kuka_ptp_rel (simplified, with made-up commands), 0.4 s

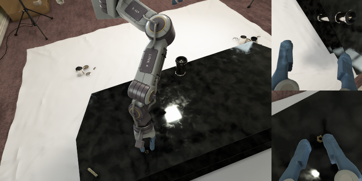R joints 82 36 -56 79 -42 16 51, 187 -652 485, 10 -39 -92, -97 -26 1, 20. L joints 161 0 29 132 -6 -12 -173, 304 31 718, 17 -37 -91, -38 -88 28, 72. Torso joints 187. Base. Camera 257 -907 1145, -17 62 -77, 98 12 -12

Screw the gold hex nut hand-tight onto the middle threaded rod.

R: PTP_REL {A1 -5.00, A2 3.31, A3 -1.03, A4 -4.37, A5 -8.32, A6 6.38, A7 -15.81}
